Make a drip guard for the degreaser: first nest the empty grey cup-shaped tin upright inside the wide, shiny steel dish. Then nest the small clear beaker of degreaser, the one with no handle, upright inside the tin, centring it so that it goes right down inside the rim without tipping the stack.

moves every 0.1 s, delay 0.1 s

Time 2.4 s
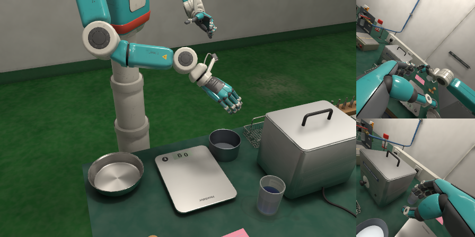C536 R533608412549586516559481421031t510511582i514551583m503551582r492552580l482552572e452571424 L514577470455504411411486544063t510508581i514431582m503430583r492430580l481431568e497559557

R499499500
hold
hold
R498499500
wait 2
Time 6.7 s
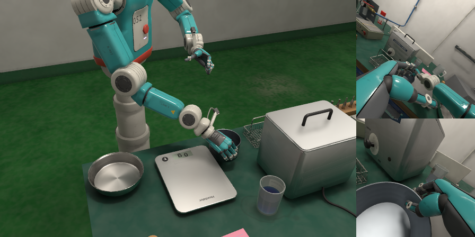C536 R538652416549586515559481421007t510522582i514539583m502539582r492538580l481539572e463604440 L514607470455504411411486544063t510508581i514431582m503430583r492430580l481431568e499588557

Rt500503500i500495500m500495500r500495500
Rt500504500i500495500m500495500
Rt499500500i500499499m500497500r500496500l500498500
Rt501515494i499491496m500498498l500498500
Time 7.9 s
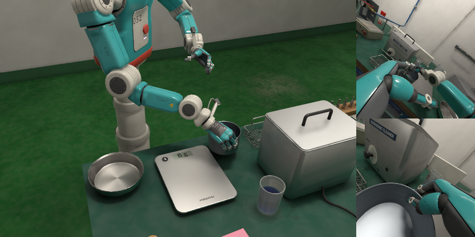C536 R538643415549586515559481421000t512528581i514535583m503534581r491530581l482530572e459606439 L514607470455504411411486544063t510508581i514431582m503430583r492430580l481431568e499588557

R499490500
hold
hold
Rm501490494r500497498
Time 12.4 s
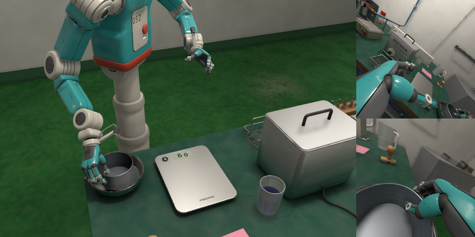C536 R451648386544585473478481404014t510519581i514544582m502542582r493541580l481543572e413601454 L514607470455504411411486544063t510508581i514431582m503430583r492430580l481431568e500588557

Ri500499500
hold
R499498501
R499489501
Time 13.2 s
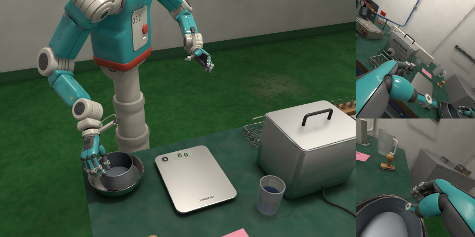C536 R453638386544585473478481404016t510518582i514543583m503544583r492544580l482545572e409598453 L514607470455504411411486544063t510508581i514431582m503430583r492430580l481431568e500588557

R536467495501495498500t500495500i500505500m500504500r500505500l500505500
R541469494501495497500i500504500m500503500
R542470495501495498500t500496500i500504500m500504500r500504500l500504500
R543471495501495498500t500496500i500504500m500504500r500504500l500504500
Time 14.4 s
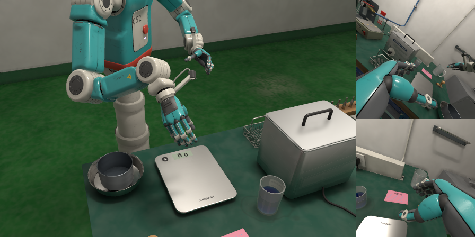C536 R509604378556582489499487401048t510502583i514559583m503560583r492560580l482561571e440599419 L514607469455504411411486544063t510508581i514431582m503430583r492430580l481431568e499588557

R548481493501494497500t500494500i500506500m500506500r500506500l500506498
R548482494501495498500
R547483494501495498500t500496499i500505500m500505500r500505500l500505497
R546485494501495497500
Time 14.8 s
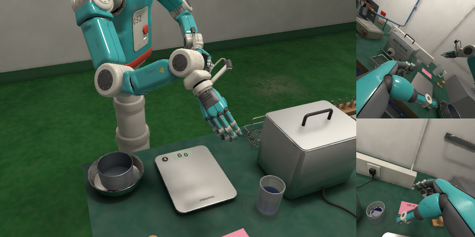C536 R530596375559581495507489401061t510496582i514566583m503566583r492566580l482566569e460592415 L514607469455504411411486544063t510508581i514431582m503430583r492430580l481431568e499588557

R543487494501496497500t500497499i500502499m500503499r500503500l500503499
R533490496500497498500l500501500
R522493498500498499500m500501500
R510497499l499500500
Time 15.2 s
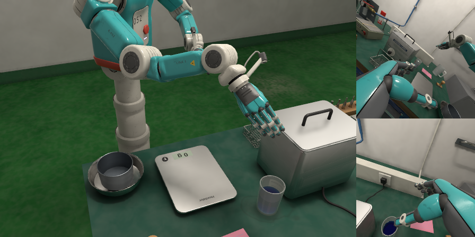C536 R547591372561579499513489401064t509493581i514567583m503570582r492570580l482568568e476581416 L514607470455504411411486544063t510508581i514431582m503430583r492430580l481431568e499588557

Rl500501500
hold
hold
R498499501
hold
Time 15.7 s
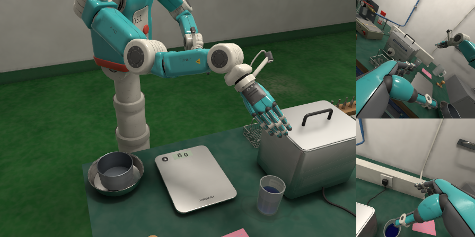C536 R549591372562579500513489401064t510493581i514567583m503570583r492570580l482569567e479577417 L514607470455504411411486544063t510508581i514431582m503430583r492430580l481431568e499588557

R498503501 L499503501
R498509501e502508501 L499509501e503508499
R498515501e503516502 L498515500e503516499
R498520501e504521503 L499520500e503520499
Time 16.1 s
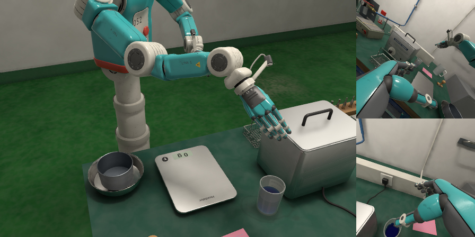C536 R549594372562579500513489401064t510493581i514567583m503570583r492570580l482569567e479579417 L514610470455504411411486544063t510508581i514431582m503430583r492430580l481431568e499589557

R498525501e504523503 L499524500e504521497
R498525501e503523503 L498525500e503522498
R498521501e503521502 L498522500e503521499
R498519501e503520501 L498520501e503520499
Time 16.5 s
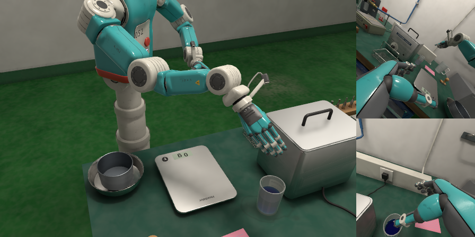C536 R549605372562579500513489401064t510493581i514568583m503570583r492570580l482569567e479589418 L514620470455504411411486544063t510508581i514431582m503430583r492430580l481431568e500598556

R498518501e503520501 L499518501e502520500
R498519501e503520501 L499518500e502521499
R498520501e503520501 L499519500e502520499
R498518501e503520501 L499518500e503519499
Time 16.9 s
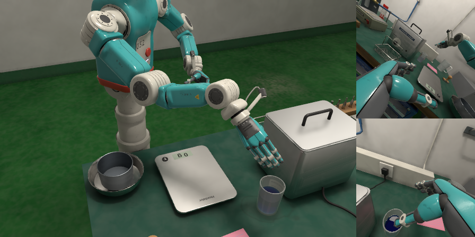C536 R549613372562579500513489401064t510493581i514568583m503570583r492570580l482569567e480599418 L514629470455504411411486544063t510508581i514431582m503430583r492430580l481431568e500607556

R498518501e503520501 L499518500e503520499
R498519501e503521501 L498520500e502520499
R498519501e503520501 L498519501e502520499
R498518501e504520501 L499518501e502519500
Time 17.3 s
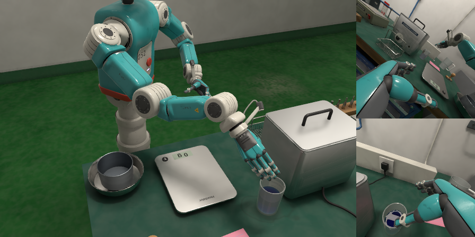C536 R549622372562579500513490401064t510493581i514568583m503570583r492570580l482569567e481609419 L514638470455504411411486544063t510508581i514431582m503430583r492430580l481431568e501615556

R498518501e504520501 L499518500e502520499
R498517501e504520501 L499518500e502520499
R498514500e505519501 L498514500e502519500
R498508500e505513501 L498508500e501514501
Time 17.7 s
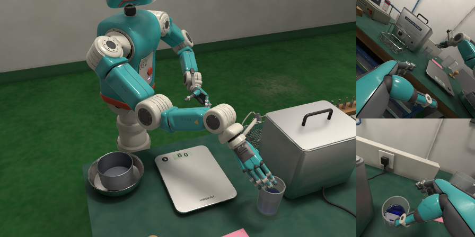C536 R549630372562579500513490401064t510493581i514568583m503570583r492570580l482569567e481618419 L514645470455504411411486544063t510508581i514431582m503430583r492430580l481431568e501624557

Re504505501
hold
hold
hold
R499500501 L499500500
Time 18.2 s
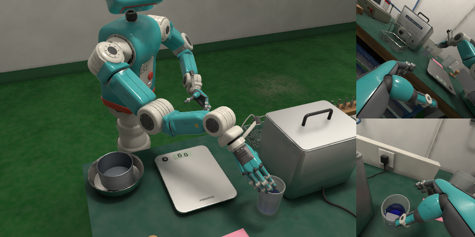C536 R549631372562579500513489401064t510493581i514568583m503570583r492570580l482569567e482622420 L514647470455504411411486544063t510508581i514431582m503430583r492430580l481431568e501627557

Rt500499500i500502499
Rt500496499i500506498m500502499r500501500
Rt501490495i500513493m500508495r500506497l500502499
Rt500486491i500517489m500514491r500509495l499507495
Rt500487490i500515489m500514491r500514490l499510491
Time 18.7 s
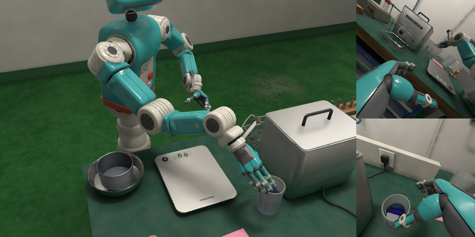C536 R549631372562579500513489401064t510489580i514573581m503572582r492571580l482569567e483622420 L514647470455504411411486544063t510508581i514431582m503430583r492430580l481431568e501627557

Ri500510492m500511492r500511492l499511490
Ri500505494r500509493
Rr500505496
Rl499503496
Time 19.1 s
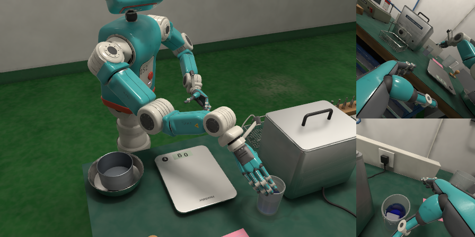C536 R549631372562579500513489401064t510476570i514586572m503587572r492585570l481580558e483622420 L514647470455504411411486544063t510508581i514431582m503430583r492430580l481431568e501627557

Ri500501499
R501503501t500503504i500496504m500495504r500496504l501498502
R506511502500499500500t500504503i500498502m500499501r500495504
R510518503t500501501i500497503m500497503r500497502l501497504
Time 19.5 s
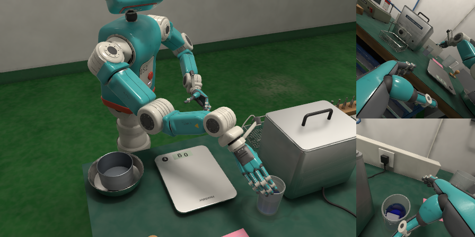C536 R549632372562579500513490401064t510476571i514587571m503587572r492587569l480582556e483622420 L514647470455504411411486544063t510508581i514431582m503430583r492430580l481431568e501627557

R512521503t500503502i500494505m500495504r500494504l501496504
R511521504500500499500t500506505i500494504m500495504l500496504
R508518503t500508505i500492505m500494504l500496504
R504513502t500504503m500494504r500495503
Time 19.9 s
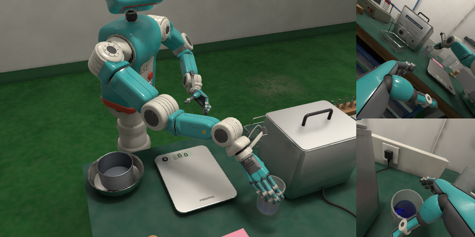C536 R555640373562579500514490401064t510480574i514581576m503582576r492581574l481576562e486619421 L514647470455504411411486544063t510508581i514431582m503430583r492430580l481431568e501627557

Rt500501500m500495503
Rt500498499i500498501m500499500r500494504l500497502
Rt500505502i500494502m500497501r500499501l500499500
Rt500508503i500491503m500496501r500493503l500494504
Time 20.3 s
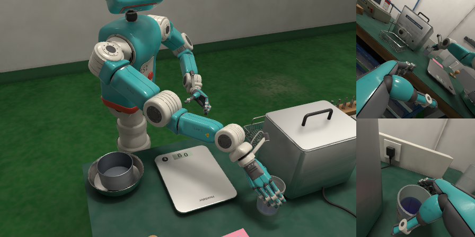C536 R557644373562578500514489401064t510484577i514576579m503576580r492576577l481573564e487617421 L514647470455504411411486544063t510508581i514431582m503430583r492430580l481431568e501627557

Rt500499499i500497502m500497502r500496502l500496503
Rt500508503i500492502m500489502r500488502l501491506
Rt500508503i500493501m500489502r500489501l501491504
Rt500508503i500491501m500490501r500488500l500492504
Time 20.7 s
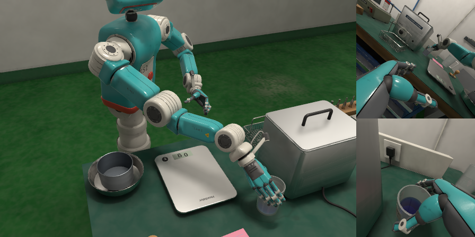C536 R557644373562578500514489401064t510488579i514569582m503572581r492569580l481568568e487617421 L514647470455504411411486544063t510508581i514431582m503430583r492430580l481431568e501627557

Rt500492497i500493501m500493501r500495500l500493502
Ri500499501m500494501r500495500
Rm500495500r500501500
Rm500495500r500501500
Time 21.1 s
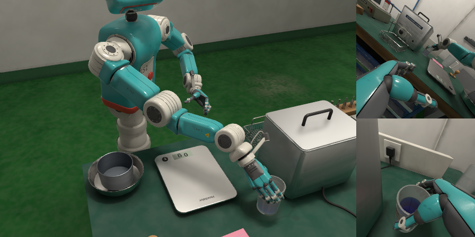C536 R557644373562578500513489401064t509487579i514561583m503560583r492558580l482557572e487617421 L514647470455504411411486544063t510508581i514431582m503430583r492430580l481431568e501627557

Rt500514504i500495500m500498499r500499500
Rt501525506i500489500m500496500
Rt501533504i500484499m500493499r500496500
R496495501t500525502m500489498r500496500
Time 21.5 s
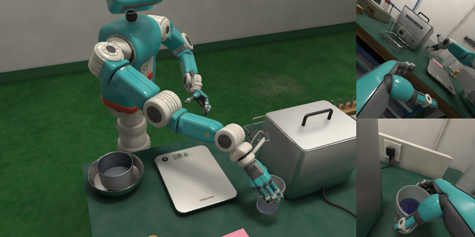C536 R557644373562578500513489401057t510492581i514559583m503559583r492557580l482557572e487617421 L514647470455504411411486544063t510508581i514431582m503430583r492430580l481431568e501627557

R492487500t500522501i499484499m500486497r500495500l500499500
R488482499
R484483499t499521501m500487498
R484488500
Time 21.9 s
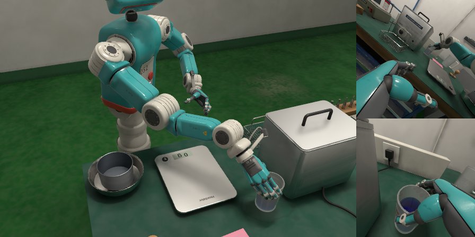C536 R554640373562578500513489401053t510496582i514559583m502558583r491557581l482556572e485620421 L514647470455504411411486544063t510508581i514431582m503430583r492430580l481431568e501627557

hold
Rt499520501
hold
hold
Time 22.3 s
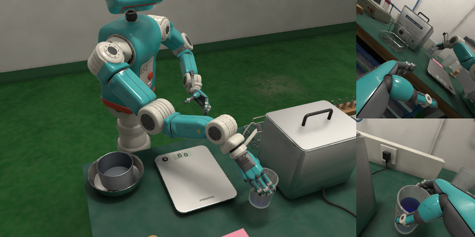C536 R551637373562578500513489401053t510496582i513558583m502558583r491557581l482556572e483623421 L514647470455504411411486544063t510508581i514431582m503430583r492430580l481431568e501627557

R498498500
Rt498520502r501495500
R498494501e501492498 L498495500e502495499
R498486501e502483501 L499487500e502487499
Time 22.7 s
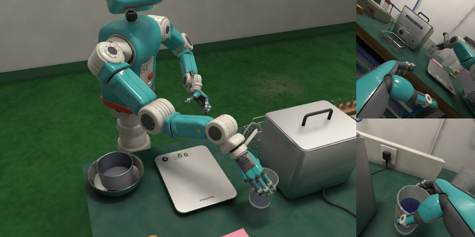C536 R551637372562578500513489401053t510495581i513558583m502558583r491556581l482556572e483623421 L514647470455504411411486544063t510508581i514431582m503430583r492430580l481431568e501627557

R497478501e503475503 L499479501e502480499
R498474501t499520502m501488498r501496499e504472503 L498474501e501477499
R498473501e504472503 L498473500e501478500
R498476501e504473503 L498476500e501479499
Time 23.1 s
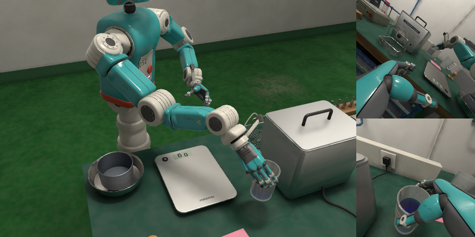C536 R551628373562578500513489401054t508495581i513558583m502558583r492556581l482556572e483615422 L514639470455504411411486544063t510508581i514431582m503430583r492430580l481431568e501620557

R498482501e502474502 L499482500e503479497
R498490501e502480502 L499490500e504485496
Rt501520502r500495500
R498500501
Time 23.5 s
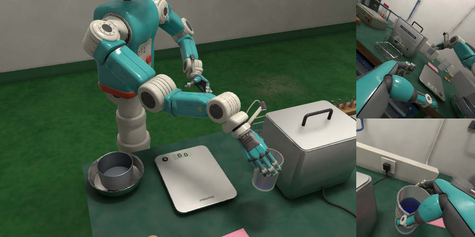C536 R551621373562578500514489401054t508495581i514558583m503558583r492557580l482556572e484605423 L514631470455504411411486544063t510508581i514431582m503430583r492430580l481431568e501611557

hold
hold
R488497501501499500500
R476496502501498500500e483519496
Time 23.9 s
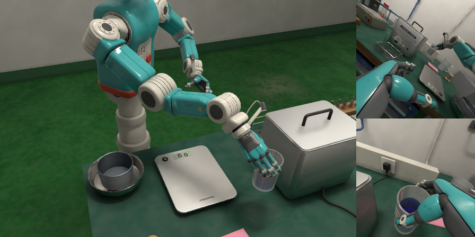C536 R551621373562578500514489401053t509495581i514558583m503558583r491556581l482556572e484605423 L514631470455504411411486544063t510508581i514431582m503430583r492430580l481431568e501611557

R463496504500496500500e469527491
R455496507500495500500e463528492
R450496508500494500500
R449496508500494500500
